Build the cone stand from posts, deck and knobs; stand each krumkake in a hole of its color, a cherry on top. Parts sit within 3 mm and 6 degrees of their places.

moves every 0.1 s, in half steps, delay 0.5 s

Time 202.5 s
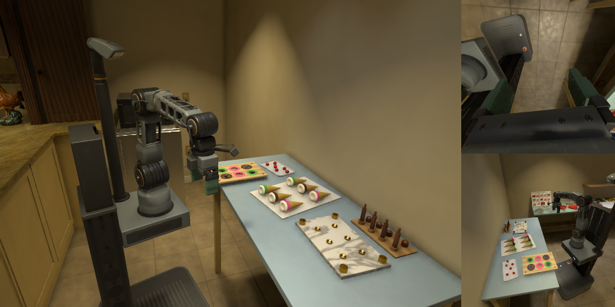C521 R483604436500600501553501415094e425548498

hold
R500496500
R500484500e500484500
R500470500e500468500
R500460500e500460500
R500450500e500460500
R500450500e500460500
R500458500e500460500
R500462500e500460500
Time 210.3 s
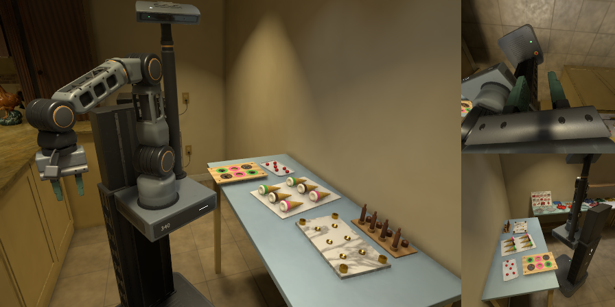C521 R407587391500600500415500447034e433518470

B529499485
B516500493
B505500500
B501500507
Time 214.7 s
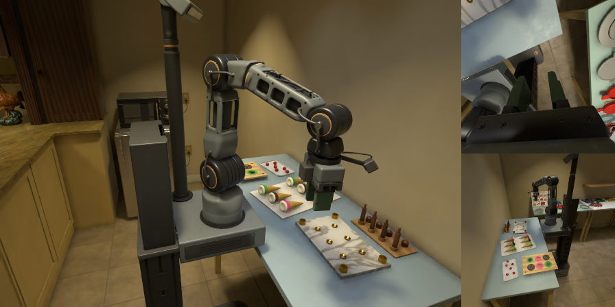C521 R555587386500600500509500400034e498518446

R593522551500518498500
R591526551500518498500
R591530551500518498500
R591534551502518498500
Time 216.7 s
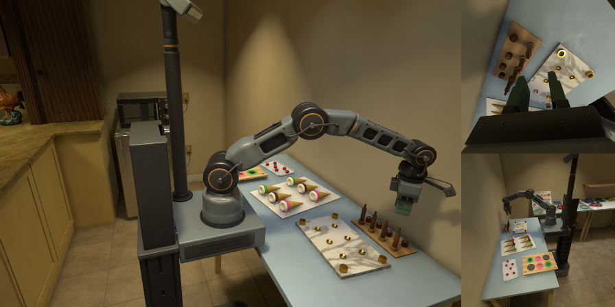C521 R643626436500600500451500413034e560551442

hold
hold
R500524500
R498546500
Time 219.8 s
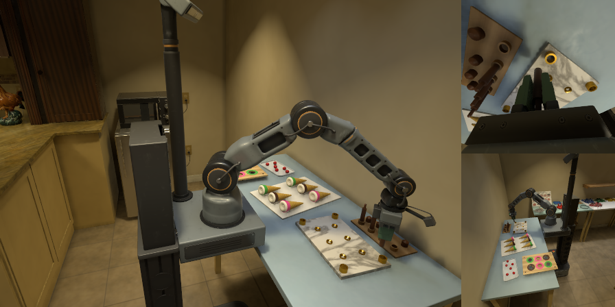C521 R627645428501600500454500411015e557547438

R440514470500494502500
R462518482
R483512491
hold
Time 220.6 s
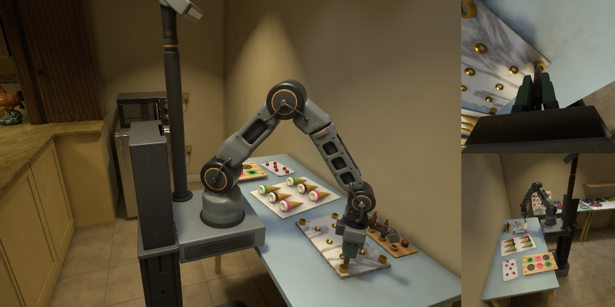C521 R592648411500600500463500407015e541533430

R503506505503498507500
R504508503
R500508500
R500508500
R500510500
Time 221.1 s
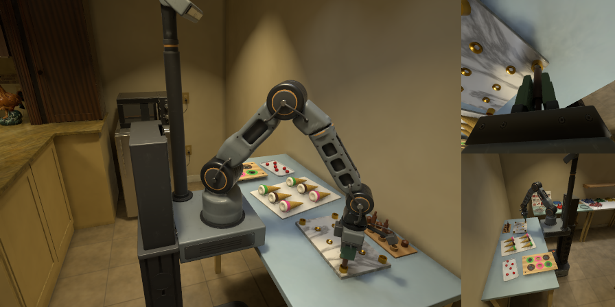C521 R592649411500600500464500407015e541534430

R500510500
R500510500
R500510500
R500508500
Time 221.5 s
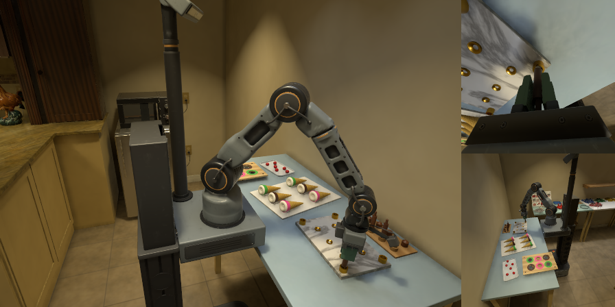C521 R592650411497600501465500406015e543535430

R500508500
R500508500
R500506500
R500502500
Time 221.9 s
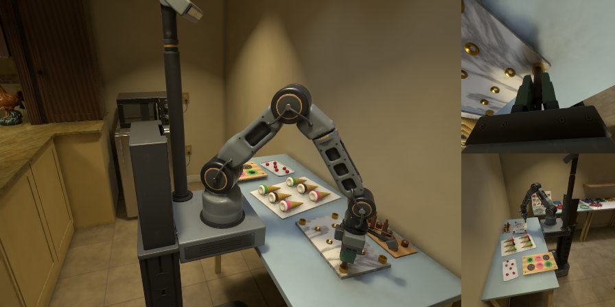C521 R592652411497600501464500407015e544536429

hold
hold
R500500500500500500512
hold
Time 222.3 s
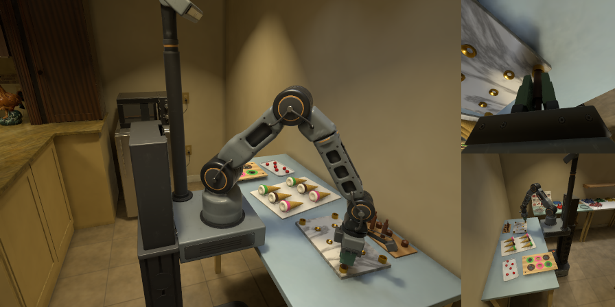C521 R592654411497600501464500407015e545537429

hold
hold
hold
hold
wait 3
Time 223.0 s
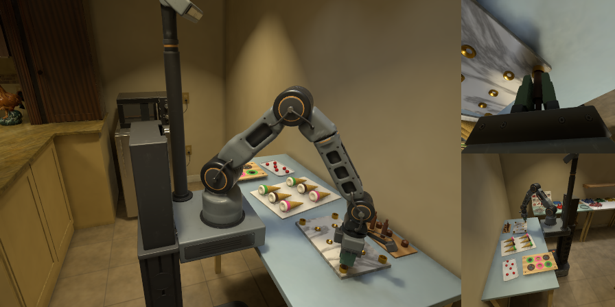C521 R592655411497600501464500407020e545537429

hold
R500474500
R500446500
R498426500
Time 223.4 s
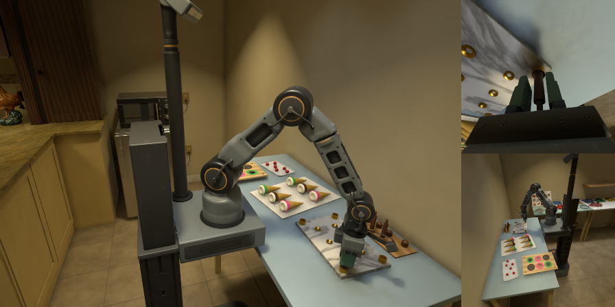C521 R592655411497600501464500407027e545537429

R502424502500500500507
R516438517500496500500
R531456535500490500500
R552472557500484500500
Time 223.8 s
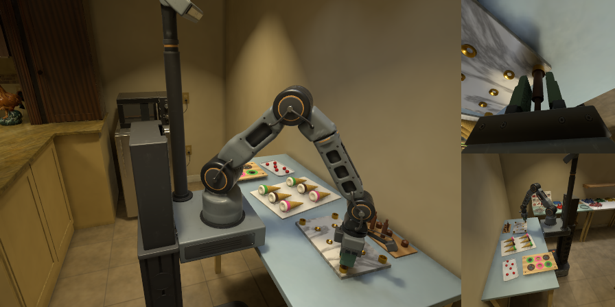C521 R592653411497600501464500407027e544536429

R568482573500480500500
R573492580498478498500
R575498580498476498500
R575502580500476498500
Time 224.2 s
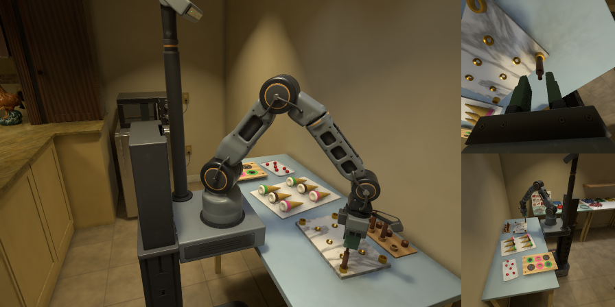C521 R594637413497600501466500406027e536530433

R575506580500476498500
R574510582500476498500
R573512580500476498500
R569516575502478498500
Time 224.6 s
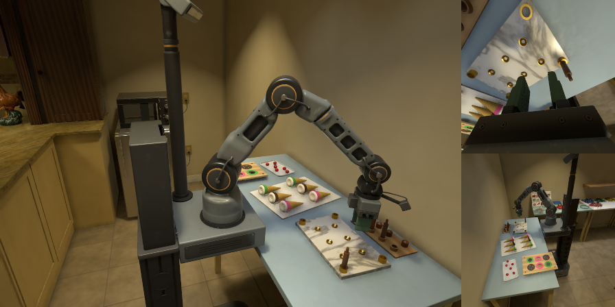C521 R607633428498600500480500402034e541532439

R564522569502480498500
R549526552500486498500
R530524531500490498500
R514514514
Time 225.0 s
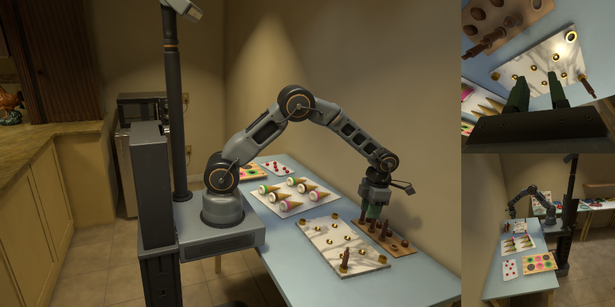C521 R624634446499600499498499400034e551540447

hold
hold
hold
R500522498500500498500
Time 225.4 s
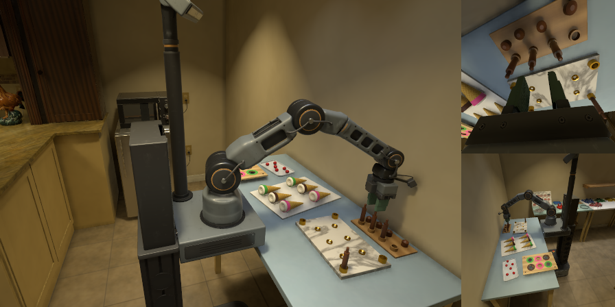C521 R637638461499600500513500401034e561552453

R502546498
R502560498
R502560498500500500491
R500548498
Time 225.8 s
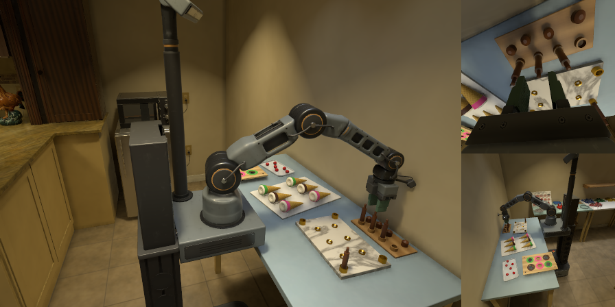C521 R639640463500600500515500401034e562554454

R500534500
R500518500
hold
hold
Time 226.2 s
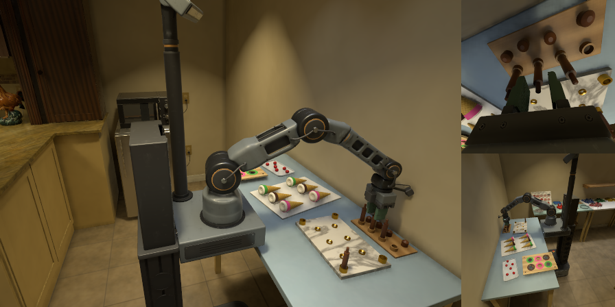C521 R639650463500600500515500401034e565558454

R500500500500500500475
hold
hold
hold
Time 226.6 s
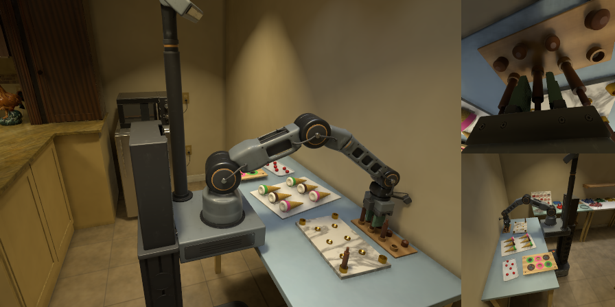C521 R639657462500600500515500401025e567562455

hold
hold
R500476500
R498454502
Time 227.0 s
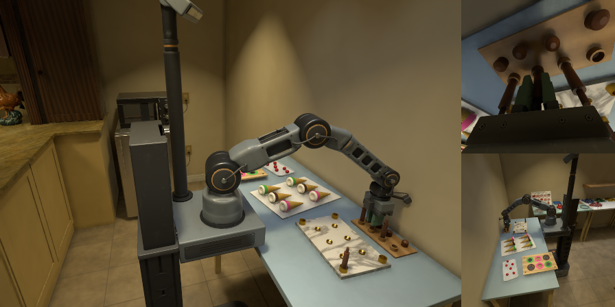C521 R639656462500600500515500401015e567562455

R486454502500498500500
R467468503
R440478509500496500500
R415484513500492500500
R401490515500492500500
R396494516500492502500
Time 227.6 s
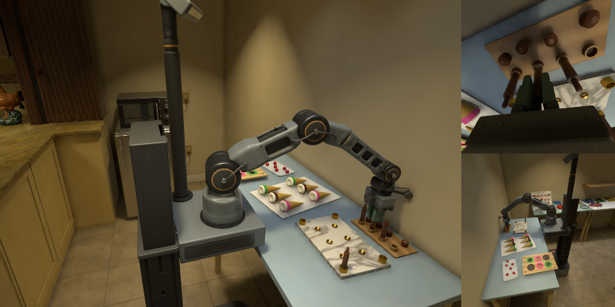C521 R639650463501600500515500401015e565559454

R394496516500492502500
R394496516502490502500
R395500514502490502500
R395502514500492500500
